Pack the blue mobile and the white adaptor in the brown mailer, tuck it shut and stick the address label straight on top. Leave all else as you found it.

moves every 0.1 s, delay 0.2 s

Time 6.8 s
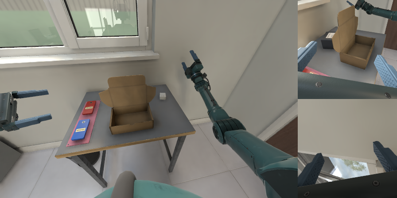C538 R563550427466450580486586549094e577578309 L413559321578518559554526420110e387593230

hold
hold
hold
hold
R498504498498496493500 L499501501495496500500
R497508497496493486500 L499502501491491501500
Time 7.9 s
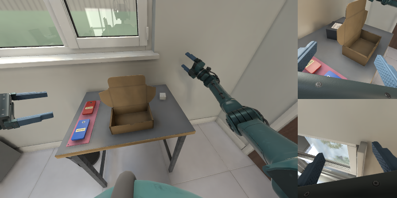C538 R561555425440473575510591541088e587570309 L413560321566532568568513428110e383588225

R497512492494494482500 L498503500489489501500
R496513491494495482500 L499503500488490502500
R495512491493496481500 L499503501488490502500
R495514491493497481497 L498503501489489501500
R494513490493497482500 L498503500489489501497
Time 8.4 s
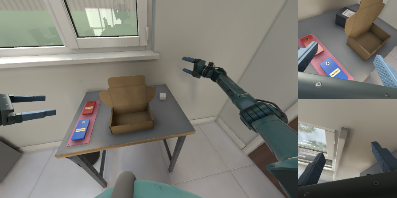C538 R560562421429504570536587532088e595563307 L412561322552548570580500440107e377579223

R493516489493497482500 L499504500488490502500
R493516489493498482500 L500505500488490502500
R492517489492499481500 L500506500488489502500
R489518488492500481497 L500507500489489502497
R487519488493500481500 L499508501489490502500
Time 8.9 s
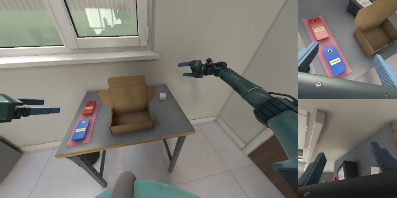C538 R556570415433536565563574523085e602556305 L412564322537564567590492458104e371568224

R486521489493501482500 L500510502489490503500
R485522489492502482500 L501513502489489503500
R482524489492502482497 L502516503489489503496
R480525490492503482500 L502520504489489503500
R479526491493504482500 L502524506490489504497
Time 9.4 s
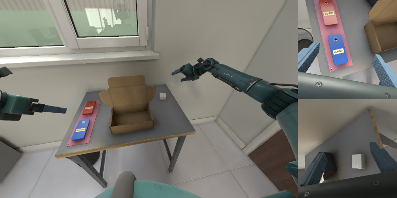C538 R549581410452564560585552512079e601548307 L412570323521579558597490479097e371565233

R477526491493504482500 L503529507491488504500
R475527491493504482496e471489518 L503533508492487504497
R474528492492505482500 L504538509492487504500
R474528494492505482500 L504541509492487503497
R473528494491503482500 L503543507493486503500
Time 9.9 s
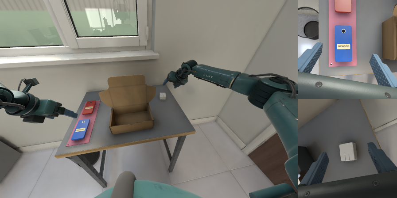C538 R537594405481583553597523500075e589543314 L414585327504588547600495502091e376571244

R475526495492502483500 L502541505494487503500
R484516496495502489500 L501526503496492502500
L501509501
hold
hold
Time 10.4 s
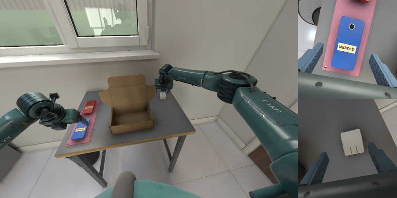C538 R527604403503590544600500494075e570544320 L415601329493592538598500520088e381577249

R506512507500499501495 L500514506500501500496
R511523513500499501491 L500526511500501500492
R510527514500500500500 L500528512
R503520511500500500496 L499522509500500500496
R500513507 L499514506
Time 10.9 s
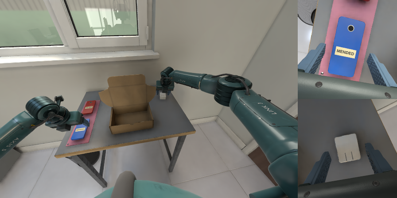C538 R531611407502590543600500495066e567548320 L415609333493592538598500519080e382580249

R500508504 L500509504
R500504502
hold
hold
R500499500500500500460 L499500500500500500460
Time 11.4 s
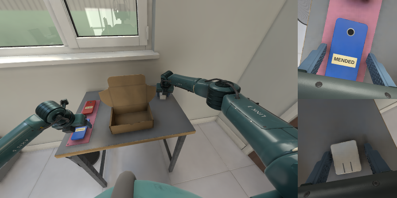C538 R531615410502590543600500495062e563551320 L415613335493592538598500519076e383581249

R500499500500500500460 L499500500500500500460
R500500500500500500460 L500500500500500500460
R500500500500500500460 L500500500500500500460
R500500500500500500460 L500500500500500500490
R500500500500500500490 L500500500500500500490
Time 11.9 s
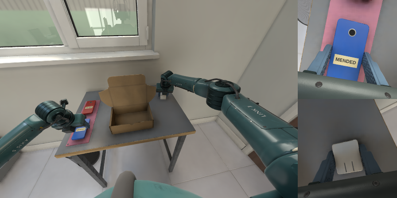C538 R531615410502590544600500495043e563551320 L414613335493592538598500519057e383581249

R500499499500500500490 L500499499500500500490
R500493496500500500490 L501493497
R500485493 L501484494
R500474488 L502473490
R500469486 L503469487
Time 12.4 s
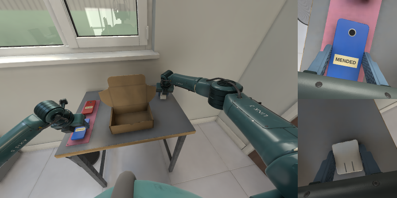C538 R531612408502590544600500495043e566549320 L415611333493592538598500519057e382580249

R500478490500500499500 L502478491
L500492496
L500499500
hold
R500500499
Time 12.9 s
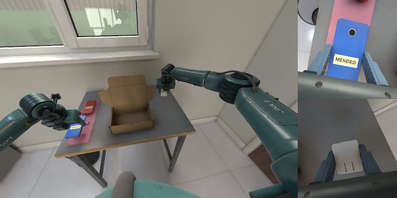C538 R530604404503590544600500495043e572544319 L415602330493592538598500519057e381577249

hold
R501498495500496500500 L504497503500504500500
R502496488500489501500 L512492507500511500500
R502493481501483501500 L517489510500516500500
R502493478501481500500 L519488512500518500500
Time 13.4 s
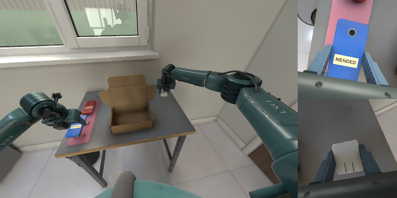C538 R531603402499590544600500502043e576543319 L418601331496592539599500512057e381577251

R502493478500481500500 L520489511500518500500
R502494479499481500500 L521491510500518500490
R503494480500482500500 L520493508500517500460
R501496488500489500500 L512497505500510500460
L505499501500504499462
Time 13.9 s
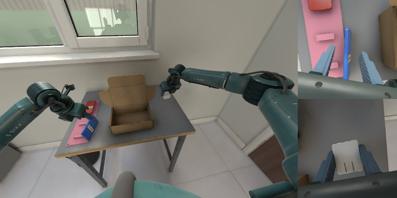C538 R532600390485590541594500535043e591542313 L428595337508592538598500479038e385575259

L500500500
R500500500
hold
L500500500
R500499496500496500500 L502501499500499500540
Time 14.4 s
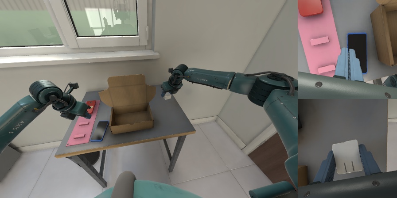C538 R532600389483590540592500538043e591542313 L429595337510592538597500476000e385575259

R501496488500489500500 L504504497499497500540
R502495481500484500500 L507507495498495501540
R502494478500482500500 L507508495497495501540
R503495478500482500500 L508508495497495500540
R503495478500482501500 L507508495498494500540
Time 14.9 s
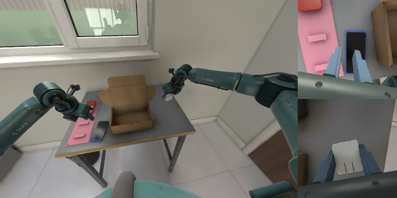C538 R532598383476590537583499556043e598542309 L431597335507593536598500481031e386577260

R502494477500481501500 L507508494498494500540
R502494477500481500500 L507507495498495500500
R503495477500481500500 L508508495498495501500
R503495478500482500500 L508508495497494501500
R502495479500482500500 L507508495497494500500
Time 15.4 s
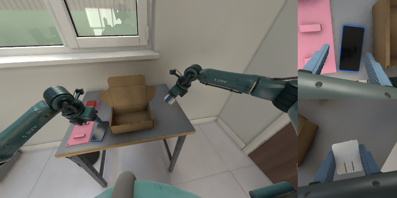C538 R533595371465590526559499581043e606542304 L435602333503594533600500491076e389579261

R500495479500482500500 L507507495498495500500
R499496484500485500500 L506506495498496500500
R499498491499492500500
hold
L500501500
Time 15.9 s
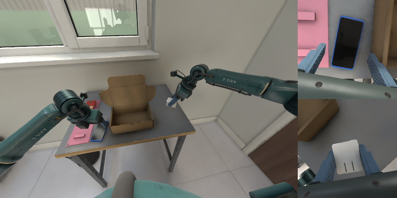C538 R533593362459590516536500593043e609542301 L438605330501596529600500499080e391581263

hold
hold
L500514503500500500494
L500527506500500500491
L500529507
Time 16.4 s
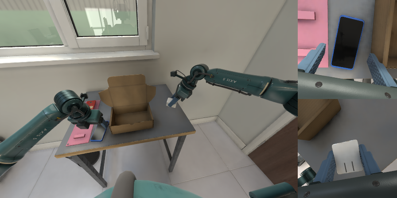C538 R533593362459590516536500593043e609542301 L438607331501596529600500499076e391582262

R500500500 L500523507
L501515505
L500509503
L500507502500500500460
L500506502500500500460
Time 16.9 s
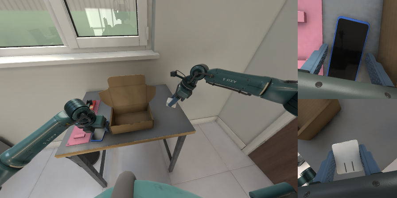C538 R533593362459590516536500593043e609542301 L438616334500596529600500500071e392585261

L504506501500501498460
L505506501500501497490
L505505500500501497490
L505499499500501497490
L506491496
L502476492
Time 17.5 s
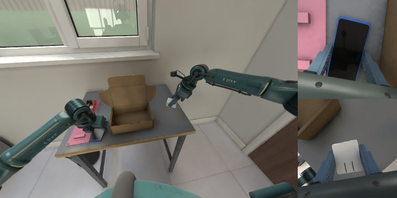C538 R533594362459590516536500593043e609542301 L437616334498596529600502501057e393584261

L500466490
L500475493
L500490497
hold
hold
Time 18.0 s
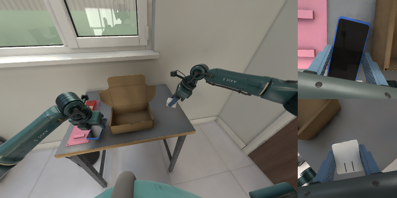C538 R533593362459590516536500593043e609542301 L439606330500596529600500500057e391581262

R498499496500495500500 L500488501500508500500
R496499491500490500500 L501477503500516500500
R495498489500487500500 L504474504500519500500e495483509
R494498490500487500500 L506479504500519500500e494481508
R492498492500488500500 L510486505500519500500e497486508
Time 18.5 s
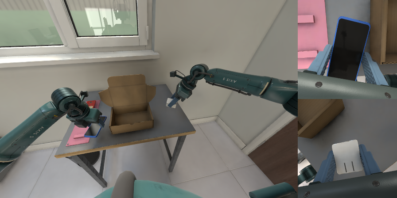C538 R533593360458590513529500596043e609543301 L439601330503596529599500489057e390579263

R491499493500488500500 L514491506500519499500
R489499494500488500500e492498507 L518496507500519500500
R487499495500488500500e491496508 L519498508500518500500
R486500495500488500500e489500508 L520500508500518500500
R486500496500488501500e490501508 L520501508500519499500
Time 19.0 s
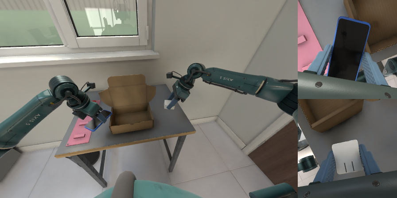C538 R527592356456590502505500600043e605542304 L446594334514596525588500452057e391573270

R486500496500488501500e488501508 L521501509501519499500e506500507
R487500496500489500500 L520502508500519500500e513499513
R492499497500493500500 L520500509500519500500
R498500499500497500500 L521501508500519500500
R500500500 L521501508501518500500
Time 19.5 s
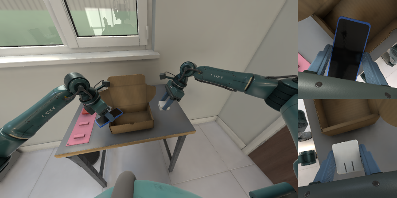C538 R520593353457590493484500599043e600543308 L456595338522596519566500425057e398572277

L520500508500518500500
L519500508500519499500
L520501507500519499500
L520501507500519500500
L518500507500518500500
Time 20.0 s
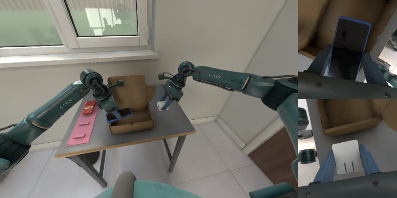C538 R520593353457590492482500598043e600543308 L467596342528596511537500407057e406570284

L511500505501511500500
L504500502
hold
hold
L501519504
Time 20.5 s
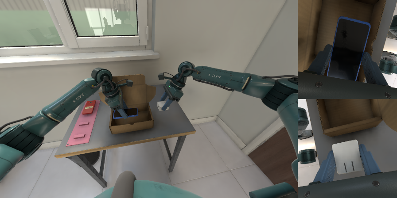C538 R520593353457590492482500598043e600543308 L473596345529596506517500401057e411568287

L502538507499499500500
L502544506
L501537503
L500527500
R500500500 L500518500501500500510
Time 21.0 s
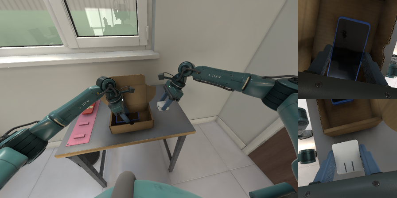C538 R520593353457590492482500598043e600543308 L474610347529596505518499402057e413574286

L500509500501500500509
hold
hold
hold
hold
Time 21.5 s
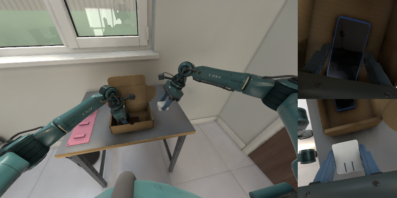C538 R520593353457590492482500598043e600543308 L474616347529596506518501402066e413576285

L500480499
R496500500 L499458499499500500497
R478499496 L496445499e497480508
R457498493 L490448497500500500496
R446500491 L478454495500500499500
R447505492 L468460494500500498494
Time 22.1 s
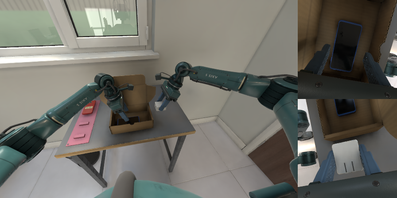C538 R511592352457590492482500598043e594543311 L472597346529596506518500402060e411568287

R461522495 L462464494500500498500e474481491
R477537499 L461465494500500498494e471475489
R491544501 L460465494499500498500e470469487
R498540501 L461466497499500498493e477473489
R500530500 L463471510500500498500e488473496
